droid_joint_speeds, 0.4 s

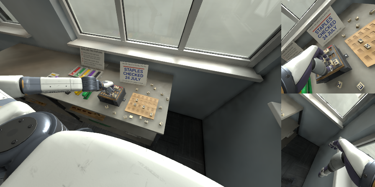R joints 16 141 -51 130 -37 8 156, 346 -471 304, 0 0 -100, 100 0 0, 96, tips 15 -12 123, 21 106 124, 4 106 125, -13 107 122, -28 104 102. L joints 79 89 -110 126 33 -43 67, 425 383 125, 0 0 -100, -100 -7 0, 7, tips 16 -30 124, 16 -62 125, 7 -44 66, -10 -41 59, -21 -41 54. Torso joints 751. Base. Head 22 53. Camera 118 28 674, 56 23 -80, 38 -93 0

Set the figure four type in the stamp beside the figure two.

[0.00, 0.00, 0.00, 0.00, 0.00, 0.00, 0.00, 0.00, 0.000, 0.000, 0.000, 0.000, 0.000, 0.000, 0.000, 0.000, 0.000, 0.000, 0.000, 0.000, 0.000, 0.000, 0.000, -0.06, -0.04, -0.03, -0.04, -0.12, 0.04, 0.10, 1.00, 0.000, 0.000, 0.000, 0.000, 0.000, 0.000, 0.000, 0.000, 0.000, 0.000, 0.000, 0.000, 0.000, 0.000, 0.000, 0.000, 0.000, 0.000, 0.000, 0.00, 0.00]
